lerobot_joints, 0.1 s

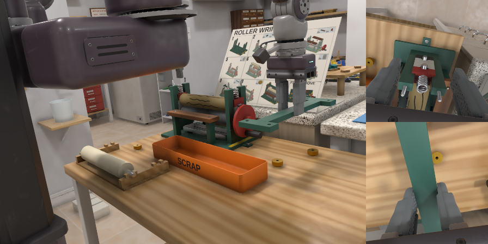R joints 12 31 42 91 1 17 -2, 410 -259 144, 0 1 -100, 18 98 1, 30. L joints 4 68 -21 93 -1 40 -104, 549 227 201, 0 1 -100, 99 -17 0, 70. Torso joints 863. Base. Camera -281 -523 324, 73 63 -26, 63 -77 -10
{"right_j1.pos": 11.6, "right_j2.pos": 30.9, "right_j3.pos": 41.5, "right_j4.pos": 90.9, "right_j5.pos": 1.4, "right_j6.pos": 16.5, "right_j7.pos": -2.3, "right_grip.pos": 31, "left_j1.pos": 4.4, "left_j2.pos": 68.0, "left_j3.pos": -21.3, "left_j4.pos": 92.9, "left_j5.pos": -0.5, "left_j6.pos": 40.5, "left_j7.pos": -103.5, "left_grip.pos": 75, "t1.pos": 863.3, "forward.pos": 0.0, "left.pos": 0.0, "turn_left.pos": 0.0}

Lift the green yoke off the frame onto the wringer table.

{"right_j1.pos": 19.5, "right_j2.pos": 36.9, "right_j3.pos": 43.1, "right_j4.pos": 87.4, "right_j5.pos": -0.2, "right_j6.pos": 12.3, "right_j7.pos": -8.7, "right_grip.pos": 0, "left_j1.pos": 4.4, "left_j2.pos": 68.1, "left_j3.pos": -21.3, "left_j4.pos": 92.9, "left_j5.pos": -0.5, "left_j6.pos": 40.5, "left_j7.pos": -103.5, "left_grip.pos": 75, "t1.pos": 863.4, "forward.pos": 0.0, "left.pos": 0.0, "turn_left.pos": 0.0}
